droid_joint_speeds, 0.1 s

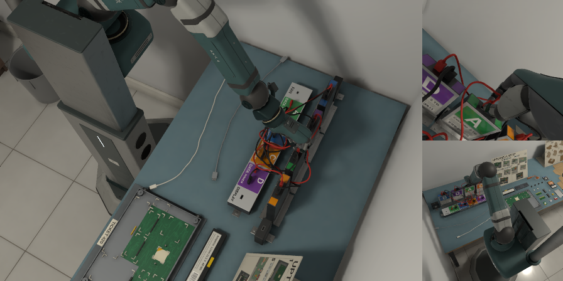R joints 94 48 101 -13 -4, 33 -630 175, -5 -12 -99, -1 -99 12, 0, tips 16 42 123, 16 60 124, 7 45 63. Torso joints 768. Base. Camera -562 -787 1431, 36 28 -89, 49 -87 -7

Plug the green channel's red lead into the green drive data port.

[-0.01, 0.03, -0.02, -0.02, 0.01, 1.00, 0.000, 0.000, 0.000, 0.000, 0.000, 0.000, 0.000, 0.000, 0.000, 0.000, 0.000, 0.000, 0.00]
